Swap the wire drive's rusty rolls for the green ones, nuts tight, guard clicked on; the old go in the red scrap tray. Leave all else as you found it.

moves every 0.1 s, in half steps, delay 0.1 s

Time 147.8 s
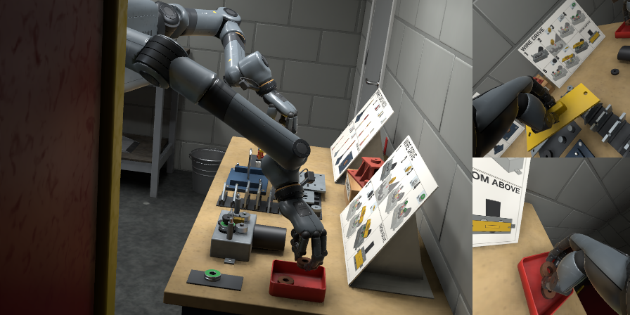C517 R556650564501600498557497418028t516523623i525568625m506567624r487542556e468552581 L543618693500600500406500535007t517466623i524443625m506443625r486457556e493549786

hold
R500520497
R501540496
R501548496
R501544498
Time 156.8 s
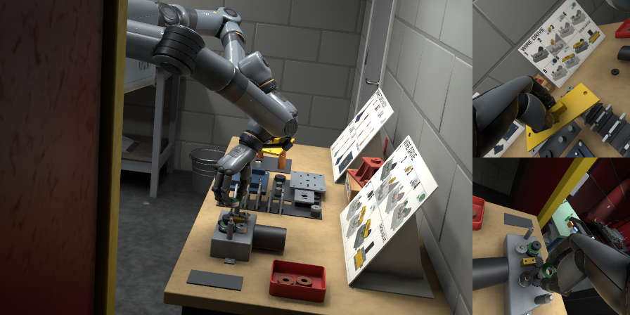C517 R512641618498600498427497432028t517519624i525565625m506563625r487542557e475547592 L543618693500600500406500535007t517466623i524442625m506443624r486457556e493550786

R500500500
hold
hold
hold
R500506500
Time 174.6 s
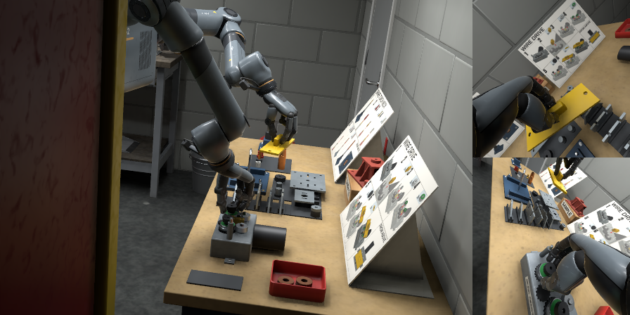C517 R512645618500600500575500567033t517522624i526571624m506571625r487540567e461519580 L543618693500600500406500535007t517466623i524443625m506443624r486457556e493549786

R500500500500502500500
R500500500500504500500t500505500i500496500m500495500
R500500500500504500500t500504500i500496500m500495500
R500500500500504500500t500504500i500495500m500495500
Rt500502500i500501500m500495500
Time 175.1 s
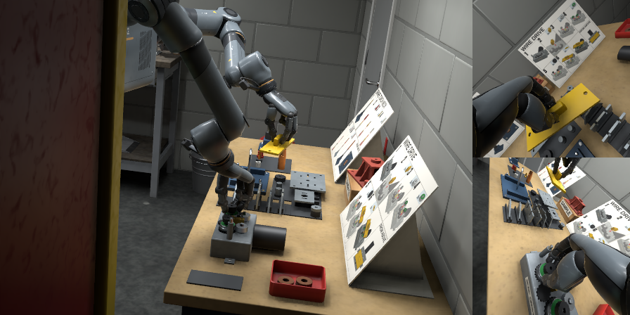C517 R512645618500600500576500565021t517528624i525566625m506565625r487540567e461520579 L543618693500600500406500535007t517466623i524443625m506443624r486457556e493549786

R498500499500504500500t501508498i500497499m500497498r500500499
Rt502517495i499492498m500493497r500500497
R500500500500512500500t502518494i499490497m500492496
R500500500500530500500t502518494i499490497m500491496r500500497
R499500502502552501500r500500497
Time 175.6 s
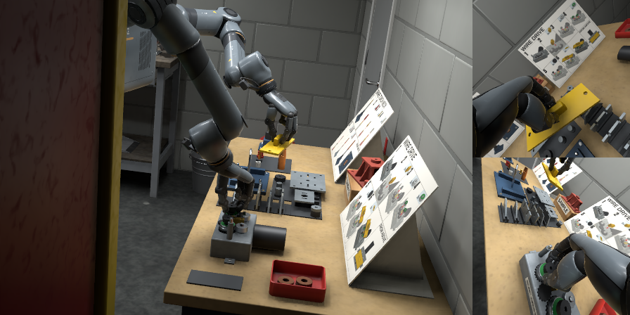C517 R512645618500600500581500558018t516530623i525565624m506563624r487540564e459521577 L543618693500600500406500535007t517466623i524443625m506443624r486457556e493549786

R497500500502576501500t503519494i499490497r500500497e432582428
R497498498500594500500t504522493i499489497m500490496r500500497
R500498497498606499500t504524492i499488497m500489496r500500497
R501500498498612499500i499486495m500488495e532550511
R500500500498614499500i499485495r500501498
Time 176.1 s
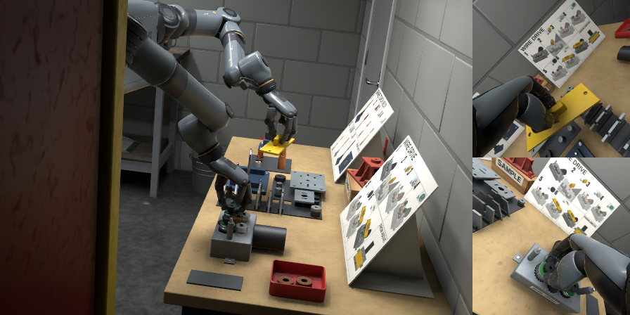C517 R512645619499600501598501482016t516531623i525566625m506562624r487540559e448539564 L543618693500600500406500535007t517466623i524443625m506443624r486457556e493550786

R501500498498614499500t504524491r500501498
R501498498497614500500
R501498498499614502500
R501498498499614502500i499487496m500491496r500502499
R501498498499612502500
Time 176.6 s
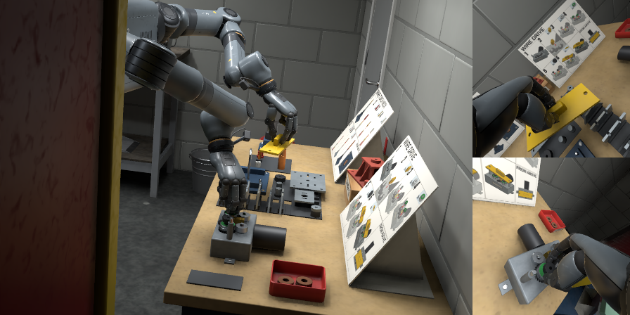C517 R512645619500600501533501405016t516530623i525564624m506561624r487541557e462553575 L543618693500600500406500535007t517466623i524443625m506443624r486457556e493550786

R500498497499612502500e529544545
R500500497499614502500e530510540
R500500497499614502500e528494536
R500498497499614502500e515506524
R500498497500614500500
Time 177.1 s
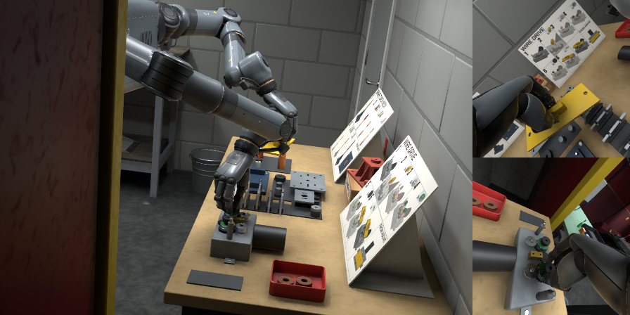C517 R513645619500600500442500418016t516530623i525564624m506561624r486543556e470560586 L543618693500600500406500535007t517466623i524443625m506443624r486457556e493550786

R498498496500614500500
R499498494500612500500
R498498496500614500500
R498498496500614500500
R496498495501614498500
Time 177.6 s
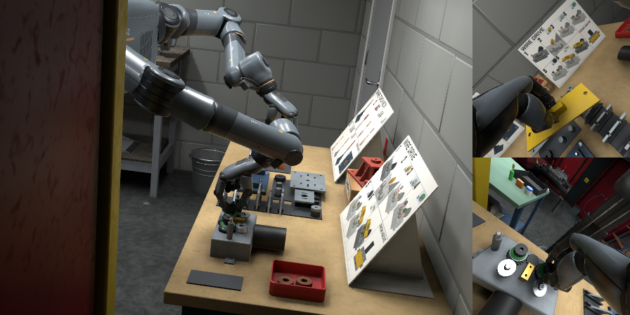C517 R513645619500600499401500510016t516530623i525564624m506561624r486543556e467568585 L544619693500600500406500535007t517466623i524443625m506443624r486457556e493550786

R496498495501614498500
R498496496500610500500
R498496496500592500500
R497496498501566498500
R497496498501536498500
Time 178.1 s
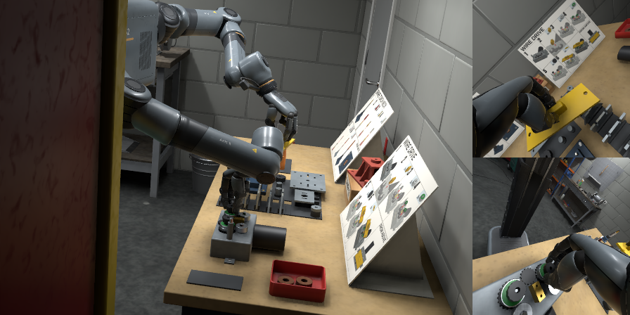C517 R513645618499600499453500588017t515530623i525564624m506562624r486543556e451573571 L543618693500600500406500535007t517466623i524443625m506443624r486457556e493550786

R498496499501512498500
hold
Rt507525491
Rt505518494i499490497m500492497
R498498499501502498500t501505499i500497499m500498499
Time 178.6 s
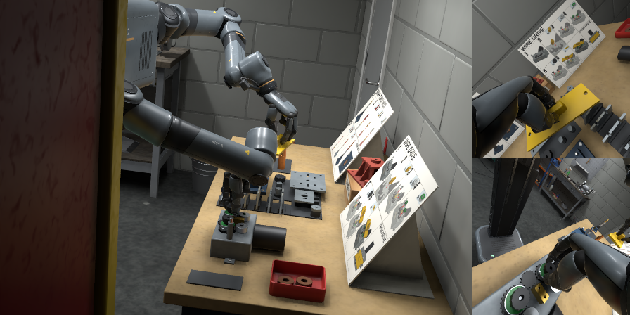C517 R513645618499600500468500595017t516530623i525565625m506563624r486543556e447574569 L544619693500600500406500535007t517466623i524443625m506443624r486457556e493550786

Rt499500500i500501500m500501500
R498498499500504497500t499499500i500501500m500501500
R498498499t500499500i500502500m500502500
R498498499498502499500t500498500i500502500m500502500
R500498500500502500500t501494500i501506500m500506500r500499502
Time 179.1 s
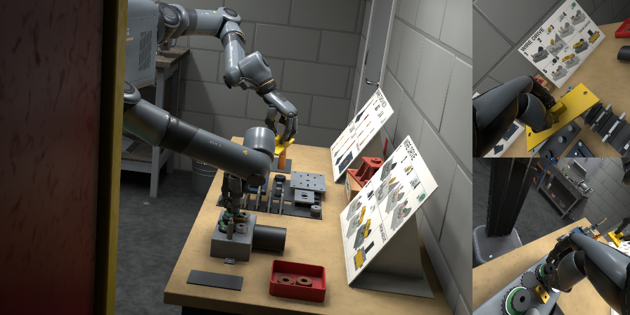C517 R512645618500600500471500596022t514528623i525567625m506566625r486543556e446574568 L543618693500600500406500535007t517466623i524443625m506443624r486457556e493550786

R500500500500504500500t502494500i500504500m500507499r500498506
R501498498500496500500t502496500m500505500r500497506
R500490500501468498500m500501500r500498506
R500484500501436498500r500499505
R502486501498408499500
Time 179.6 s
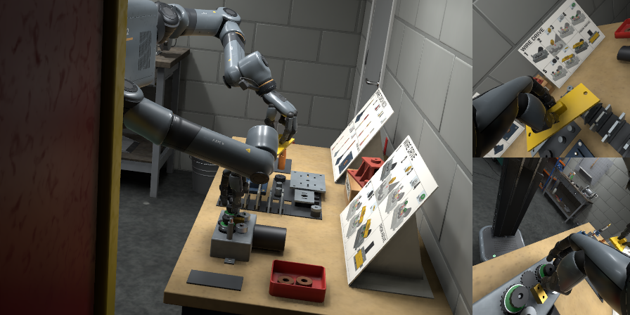C517 R512644618500600500463500593033t516522624i526571625m506572625r487540563e447573569 L543618693500600500406500535007t517466623i524443625m506443624r486457556e493550786

R502492501498392499500
R500496503500386500500
R500498503500386500500
R502498501498386499500
R500498500498386499500
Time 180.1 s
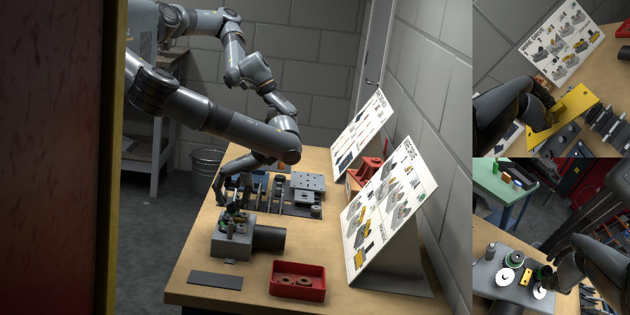C517 R513642618501600501401500513033t516522624i526571625m506571625r487540566e464568581 L543618693500600500406500535007t517466623i524443625m506443624r486457556e493550786

R499500502498386499500e533454525
R500500503498386499500e530442520
R499500502498386499500
R497500500498386499500
R498498499500386500500
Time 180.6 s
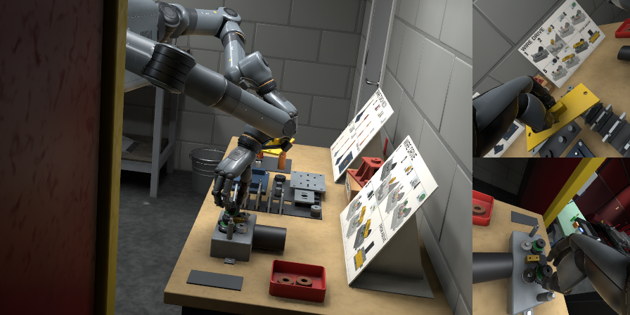C517 R513642618501600501440501420033t516522624i526571625m506571625r487540566e472556587 L543618693500600500406500535007t517466623i524443625m506443624r486457556e493549786

R500498500500386500500
R499500502498390499500
R499500502498390499500
R498498499500388500500
R498498499500388500500
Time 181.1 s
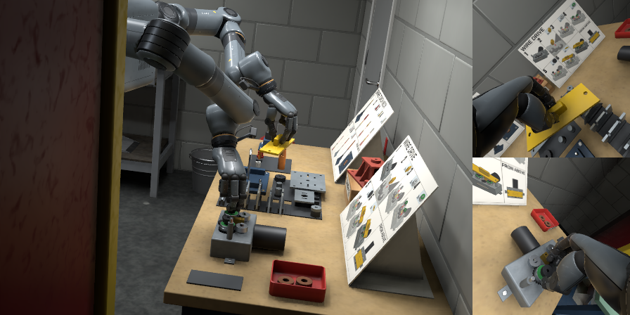C517 R513642619500600500531500405033t516522624i526571625m506571625r487540566e468543581 L543618693500600500406500535007t517466623i524443625m506443624r486457556e493549786

R498500499500390500500
R498500499500388500500
R498500499501388498500
R498500499503388500500
R498504499502392501500e473464492
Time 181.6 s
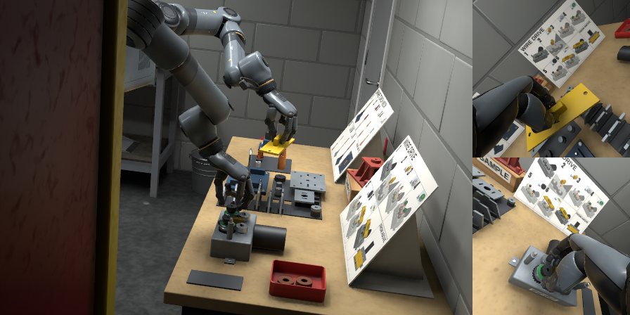C517 R512642619500600499598500481033t516522624i526571625m506571625r487540566e455531570 L543618693500600500406500535007t517466623i524443625m506443624r486457556e493549786

R501508498502394501500e512458524
R506512499503412500500
R510510497502434497500
R504508498500464500500
hold
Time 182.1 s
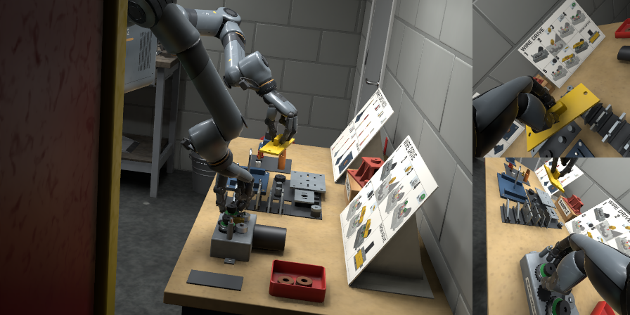C517 R512645618500600500576500565033t516522624i526571625m506571625r487540566e459520578 L543618693500600500406500535007t517466623i524443625m506443624r486457556e493550786

R500500500502500501500
hold
hold
hold
hold
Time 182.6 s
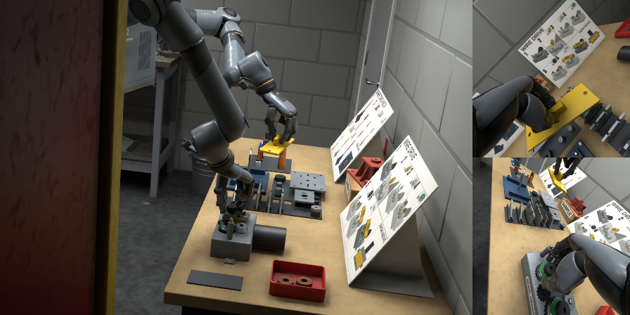C517 R512645618500600500575500566033t516522624i526571625m506571625r487540566e461519580 L543618693500600500406500535007t517466623i524443625m506443624r486457556e493550786

hold
R500500503
hold
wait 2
Rt500505500i500496500m500495500
R500500500500502500500i500496500
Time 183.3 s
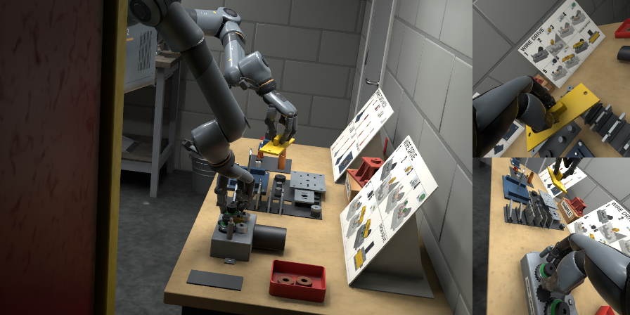C517 R512645618500600500575500566032t516522624i526570625m506571625r487540566e461520580 L543618693500600500406500535007t517466623i524443625m506443624r486457556e493550786

R500500500500504500500t500505500i500495500m500495500
Rt500504500i500495500m500495500
R500500500498502499500t500504500i500495500m500495500
R500500500498504499500t500499500i500499500m500495500
R500500500500504500500t501501500i500499500m500499500
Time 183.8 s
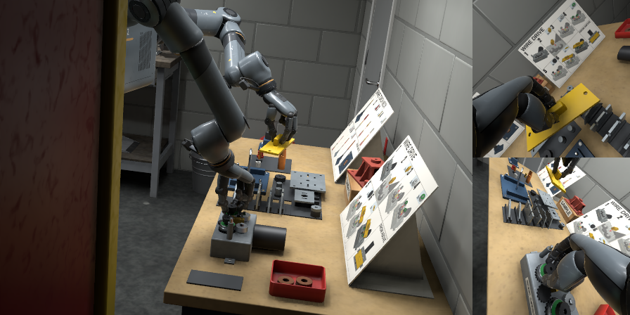C517 R512645618500600500576500565021t516527624i525564625m506564625r487540566e461520579 L543618693500600500406500535007t517466623i524443625m506443624r486457556e493550786

R498500499500506500500t501511497i500494498m500496498r500501499
R500500497500522500500t502521494i499490497m500492496r500500497
R500500500500544500500
R498500499502568501500r500500497e436570429
R500500497500588500500t504522493i499490497m500491496r500500497e443582439
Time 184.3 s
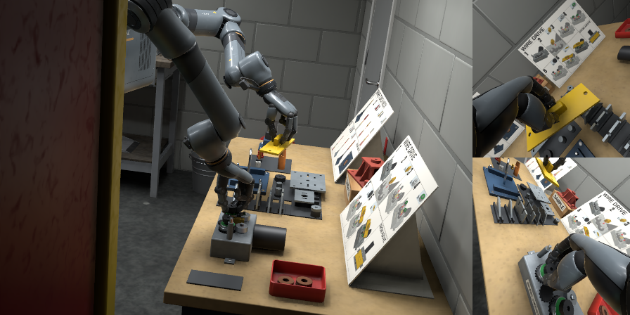C517 R512645619500600500584500554017t516528623i525563624m506562624r487540564e456525573 L543618693500600500406500535007t517466623i524443625m506443624r486457556e493550786

R500498497498602499500t504523492i499488496m500489495r500500497
R500498497498610499500t504525491i499486495m500488495r500500497e516564502
R501500498498614499500r500500497e548546526
R501498498498614499500
R500500497498616499500r500501498
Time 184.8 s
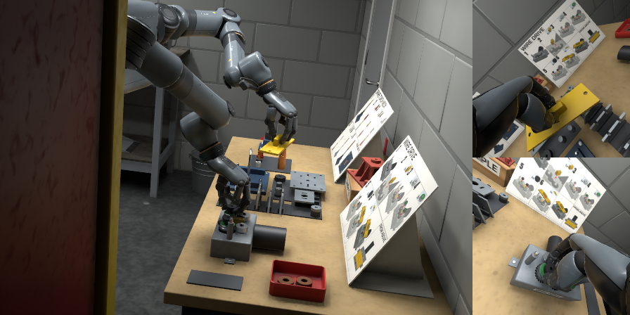C517 R512645619499600500592501461016t517530623i525563625m506562624r487540559e453542567 L543618693500600500406500535007t517466623i524443625m506443624r486457556e493550786

R498498499498612499500
R498498499499614502500
R500498500499614502500r500501499
R498498499499612502500
R498498499499612502500e527530541
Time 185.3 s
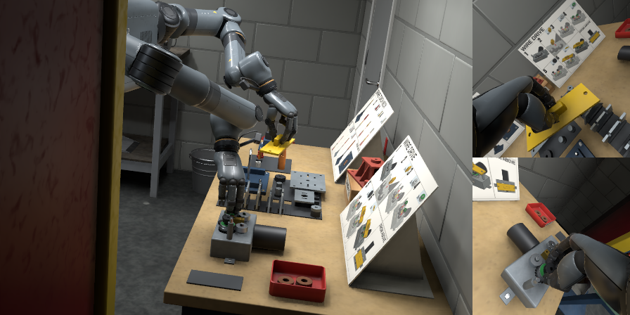C517 R513645619500600500509500400016t516529623i525563624m506562624r487541557e466557579 L543618693500600500406500535007t517466623i524443625m506443624r486457556e493549786

R497498500500612500500e528510539
R497498500500612500500e521498529
R500498500500612500500
R500498500500612500500
R500498500500612500500
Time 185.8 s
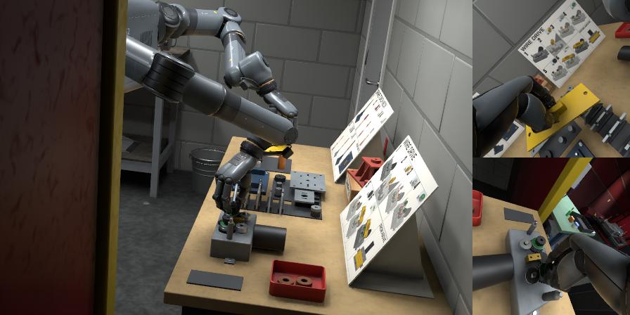C517 R513646618500600500418500443016t516530623i525563625m506562624r487542557e471562588 L543618693500600500406500535007t517466623i524443625m506443624r486457556e493549786

R500498500500612500500
R500496500500612500500
R500498500500612500500
R500498500500612500500
R500496500500612500500
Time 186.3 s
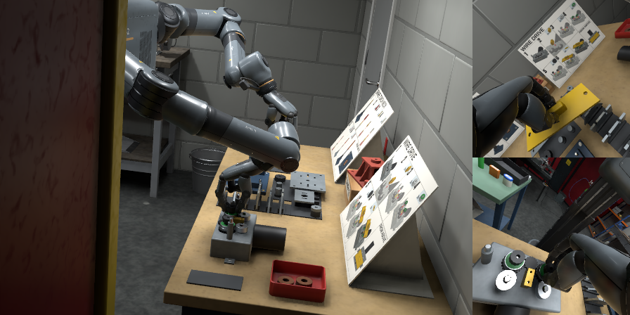C517 R513646618500600500410500543016t516530623i525563625m506562624r487542557e462571581 L543618693500600500406500535007t517466623i524443625m506443624r486457556e493549786

R501496498500598500500
R501496498501576498500
R501496498501548498500
hold
hold
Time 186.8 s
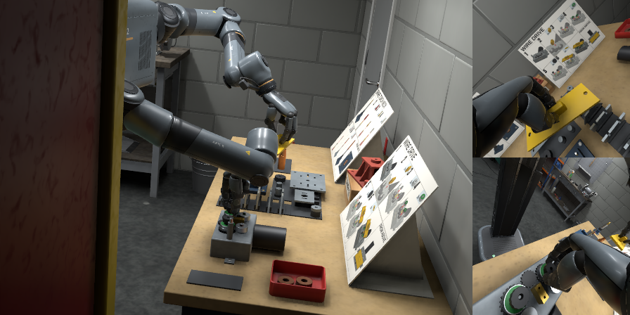C517 R513646618500600500465500594016t516530623i525563625m506562625r487542557e447574569 L543618693500600500406500535007t517466623i524443625m506443624r486457556e493549786

R503496500498500499500t503522492i499487496m500489495r500501500e502490497
R502496501498502499500t501510497i500494498m500495498
Rt500499500i500500499m500501500r500499500
R501498498501500498500i500501500r500499500
R501498498500502500500t500499500i500501500m500501500
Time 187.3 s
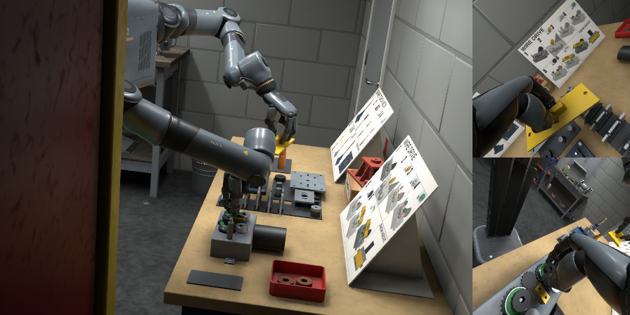C517 R513646618500600500471500596018t516529623i525564625m506563625r486542557e446573569 L543618693500600500406500535007t517466623i524443625m506443624r486457556e493550786

R500498500t500498500i500501500m500502500
R500498500498502499500t500496500i500503500m500503500
R500498500498498499500t500494500i501506499m500507499r500499504
R499492502500470500500t500496500i501506499m500508499r500498506
R499486502500438500500i500503500m500507499r500498506
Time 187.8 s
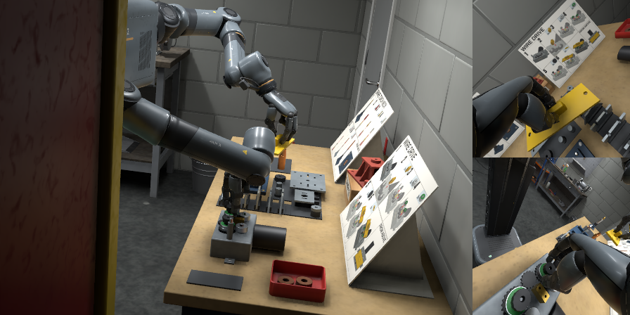C517 R513645618500600500472500596025t516526623i525568625m506566625r487542557e446573568 L543618693500600500406500535007t517466623i524443625m506443624r486457556e493549786

R500486500500410500500m500502500r500500506
R502492501500394500500i500499500m500499500
R500496503500388500500i500499500m500498501
R499498502498386499500r500500501
R497498500498384499500m500499500r500500501
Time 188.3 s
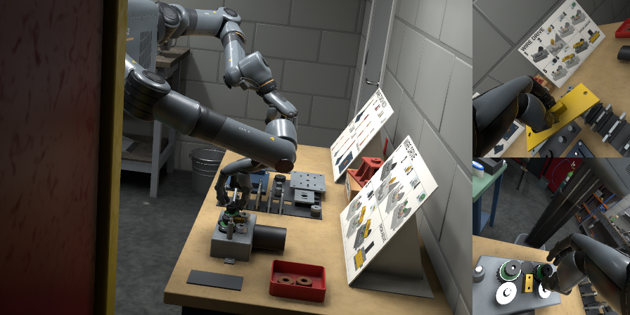C517 R513643618501600501411500546033t516522623i526572624m506572624r487540566e461569579 L543618693500600500406500535007t517466623i524443625m506443624r486457556e493550786

R497500500497384500500m500499500
R499500502497386500500
R499500502497386500500
R500500500498384499500
R498500499500386500500
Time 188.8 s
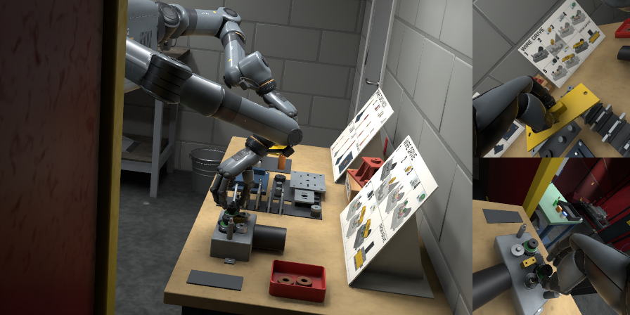C517 R513642619501600501411501454032t516522623i526571625m506571625r487540567e470561587 L543618693500600500406500535007t517466623i524443625m506443624r486457556e493550786

R498498499498388499500
R497500500498388499500
R497500500498388499500
R499500502500386500500
R500498500500388500500
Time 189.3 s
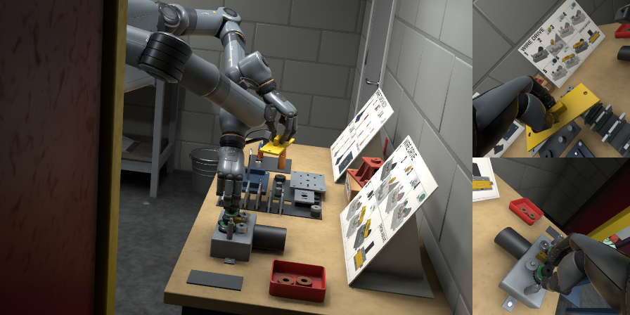C517 R513643619501600500497500400032t516522623i526571625m506571625r487540567e469548582 L543618693500600500406500535007t517466623i524443625m506443624r486457556e493550786

R498498499500390500500
R498498499500388500500e450444457
R498500499500388500500
R498500499501388498500
R498500499501386498500e456452479
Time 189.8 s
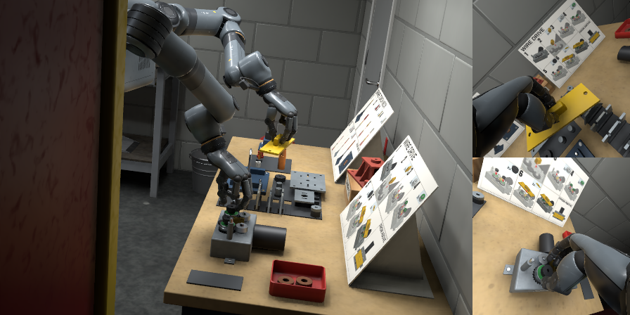C517 R512642619500600500586500448032t516522623i526571625m506571625r487540567e458534572 L543618693500600500406500535007t517466623i524443625m506443624r486457556e493549786

R500504497502388501500e478452499
R501508498502392501500
R506512499501410498500
R507512498501432498500
R504508498502462501500
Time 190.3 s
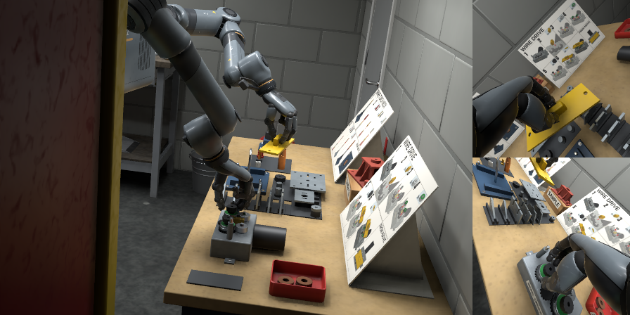C517 R511644619500600499585500553032t516522623i526571625m506571625r487540567e457522575 L543618693500600500406500535007t517466623i524443625m506443624r486457556e493550786

hold
R499500502
hold
Rt501502500i500498500m500497500
R502500501500502500500t501504500i500496500m500495500
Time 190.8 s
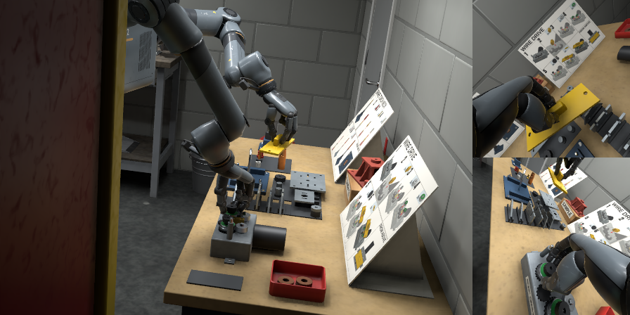C517 R512645618500600500575500567032t516522623i526570624m506571625r487540567e461520579 L543618693500600500406500535007t517466623i524443625m506443624r486457556e493550786

R502500501500504500500i500496500m500495500
Rt500504500i500496500m500495500
R500500500500504500500t500503500i500496500m500495500
Rt500503500i500496500m500495500
R500500500500504500500t500499500i500501500m500499500
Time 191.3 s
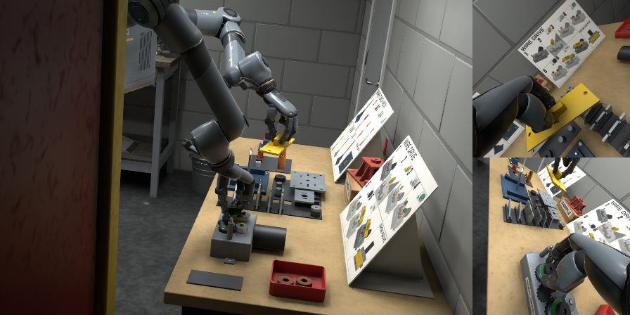C517 R512645618500600500576500565021t517527623i525565625m506564625r487540567e460520579 L543618693500600500406500535007t517466623i524443625m506443624r486457556e493550786

Rt501516496i499493498m500493497r500500499
R498500499500506500500t503532488i499485495m500485493r500500497
R500500500500522500500t506541480i498479492m500480489
R502500501500542500500r500500497
R499500502500568500500t506541479i498478491m500479489r500500497
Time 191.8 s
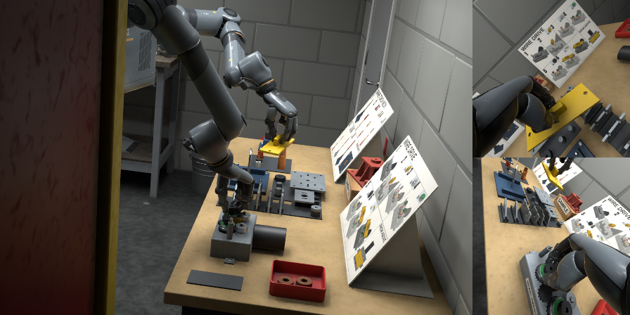C517 R512646618500600500582500558016t516530623i525563624m506562624r487540564e459522577 L543618693500600500406500535007t517466623i524443625m506443624r486457556e493550786

R498500499500588500500r500500497
R500498497500602500500r500500497
R500498497498612499500
R501500498498614499500t507540480r500501497e543556523
R501500498500614500500
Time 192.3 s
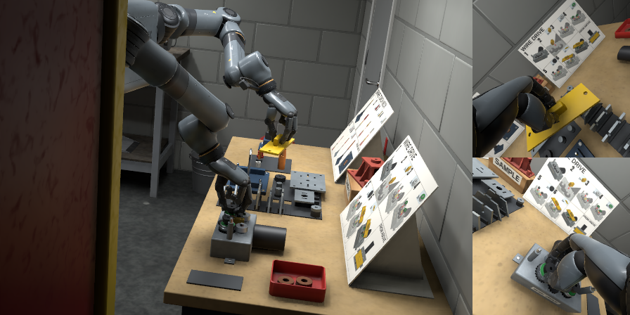C517 R512646619499600501600501491016t516530623i525563624m506562624r487540560e450541565 L543618693500600500406500535007t517466623i524443625m506443624r486457556e493550786

R501498498500614500500
R501498498499614502500r500501498
R501498498497614500500
R500498500497614500500
R498498499499612502500
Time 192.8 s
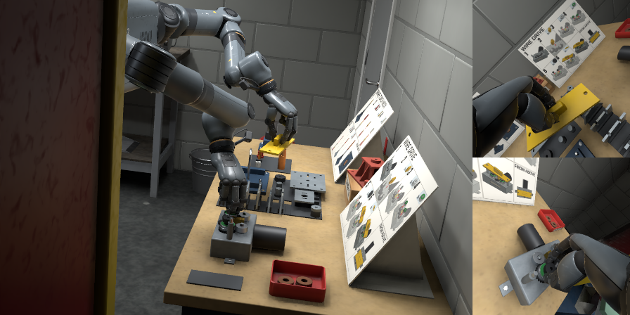C517 R513646619500600501530500405016t516530623i525563624m506562624r487542557e463556577 L543618693500600500406500535007t517466623i524443625m506443624r486457556e493549786

R498498499502612501500e532520544
R498498499500612500500e532492540
R500498500499614502500e521504531
R500498500500612500500e508514516
R500498500500612500500
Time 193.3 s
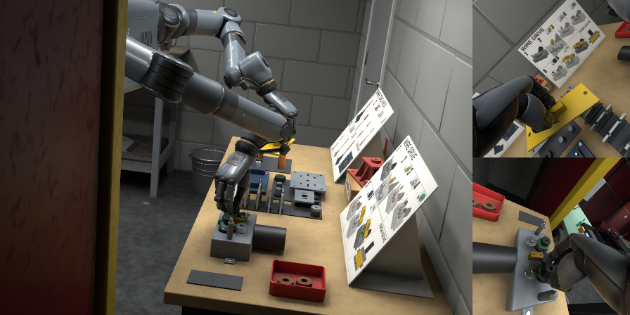C517 R513646619500600500432500427016t516530623i525563624m506562624r486542556e471562587 L543618693500600500406500535007t517466623i524443625m506443624r486457556e493550786

R500498500500612500500t508540479r500501500
R498496499500614500500e474526475
R498496499501614498500
R498498499500612500500
R500496497500612500500
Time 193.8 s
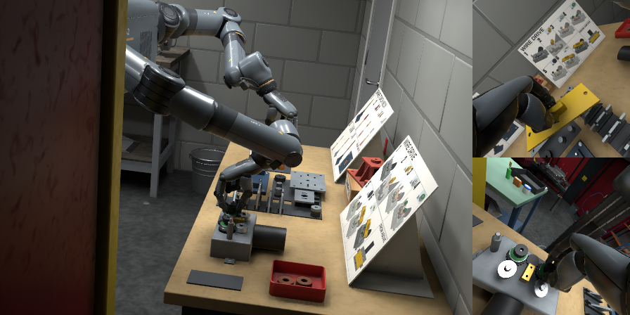C517 R513646618500600500403500524016t517530623i525563624m506562624r486543556e465569583 L543618693500600500406500535007t517466623i524443625m506443624r486457556e493550786

R500496497500612500500
R500496500501598498500
R500496500501576498500
R500496500500548497500
R500496500498520499500
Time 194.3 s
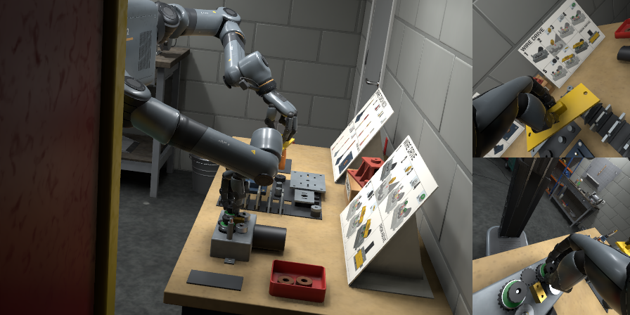C517 R513646618499600500460500592015t513531623i525563624m506562624r486543556e449573570 L543618693500600500406500535007t517466623i524443625m506443624r486457556e493549786

hold
Rt513540480
R503496500501500498500t512537483i498480492m500481491
Rt506518494i499490497m500491496
Rt499500500i500499500m500500501
